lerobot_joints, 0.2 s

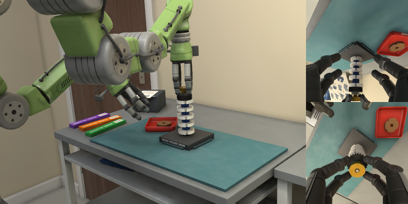R joints -22 27 47 40 118 149 104, 586 4 1068, 0 0 -100, 80 60 0, 23, tips 18 -19 147, 18 20 147, -18 20 146, -18 -20 147. L joints 2 -27 45 101 61 -109 -94, 488 101 1009, 44 -43 -79, 69 72 0, 65, tips 18 40 146, 18 -40 147, -18 -40 147, -18 40 147. Torso joints 808. Base. Camera -279 -789 1353, 65 71 -27, 72 -69 -7
{"right_j1.pos": -21.8, "right_j2.pos": 26.6, "right_j3.pos": 47.3, "right_j4.pos": 39.7, "right_j5.pos": 118.5, "right_j6.pos": 149.3, "right_j7.pos": 103.6, "right_grip.pos": 19, "right_thumb_x.pos": 18.2, "right_thumb_y.pos": -19.3, "right_thumb_z.pos": 146.5, "right_index_x.pos": 18.4, "right_index_y.pos": 20.1, "right_index_z.pos": 146.6, "right_middle_x.pos": -18.4, "right_middle_y.pos": 19.7, "right_middle_z.pos": 146.4, "right_ring_x.pos": -18.4, "right_ring_y.pos": -19.7, "right_ring_z.pos": 146.7, "left_j1.pos": 2.0, "left_j2.pos": -27.3, "left_j3.pos": 44.9, "left_j4.pos": 100.7, "left_j5.pos": 61.4, "left_j6.pos": -109.0, "left_j7.pos": -94.2, "left_grip.pos": 51, "left_thumb_x.pos": 18.3, "left_thumb_y.pos": 40.4, "left_thumb_z.pos": 146.3, "left_index_x.pos": 18.4, "left_index_y.pos": -40.2, "left_index_z.pos": 146.7, "left_middle_x.pos": -18.4, "left_middle_y.pos": -39.6, "left_middle_z.pos": 146.6, "left_ring_x.pos": -18.4, "left_ring_y.pos": 39.7, "left_ring_z.pos": 146.8, "t1.pos": 807.7, "forward.pos": 0.0, "left.pos": 0.0, "turn_left.pos": 0.0}

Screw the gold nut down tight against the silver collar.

{"right_j1.pos": -21.9, "right_j2.pos": 25.5, "right_j3.pos": 51.7, "right_j4.pos": 34.7, "right_j5.pos": 121.7, "right_j6.pos": 145.5, "right_j7.pos": 78.3, "right_grip.pos": 19, "right_thumb_x.pos": 18.1, "right_thumb_y.pos": -19.4, "right_thumb_z.pos": 146.4, "right_index_x.pos": 18.4, "right_index_y.pos": 20.2, "right_index_z.pos": 146.8, "right_middle_x.pos": -18.4, "right_middle_y.pos": 19.5, "right_middle_z.pos": 146.5, "right_ring_x.pos": -18.4, "right_ring_y.pos": -19.7, "right_ring_z.pos": 146.5, "left_j1.pos": 2.0, "left_j2.pos": -27.3, "left_j3.pos": 44.9, "left_j4.pos": 100.7, "left_j5.pos": 61.4, "left_j6.pos": -109.0, "left_j7.pos": -94.2, "left_grip.pos": 51, "left_thumb_x.pos": 18.3, "left_thumb_y.pos": 40.9, "left_thumb_z.pos": 146.3, "left_index_x.pos": 18.4, "left_index_y.pos": -39.9, "left_index_z.pos": 146.7, "left_middle_x.pos": -18.4, "left_middle_y.pos": -39.5, "left_middle_z.pos": 146.7, "left_ring_x.pos": -18.4, "left_ring_y.pos": 39.6, "left_ring_z.pos": 146.9, "t1.pos": 807.7, "forward.pos": -0.1, "left.pos": 0.0, "turn_left.pos": 0.0}
